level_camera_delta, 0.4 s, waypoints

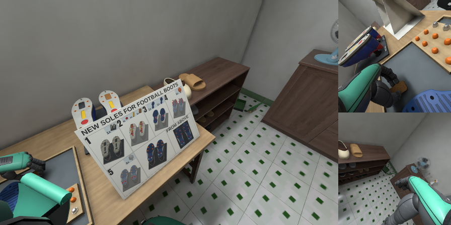R 463 7 209, 0 100 0, 34 0 94, 96, tips 15 -12 123, 21 106 124, 4 106 125, -13 107 122, -28 104 102. L -554 524 195, -2 100 -1, -80 -2 -60, 16, tips 15 -32 124, 23 -63 125, 6 -63 124, -10 -40 58, -21 -40 53. Base. Head 20 39. Camera 558, -3 70 71, 100 4 0

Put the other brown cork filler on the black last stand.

R501500500500500500500 L509452532500502500485t501488497i500505499m500505498r500498498l500499499 B500500499
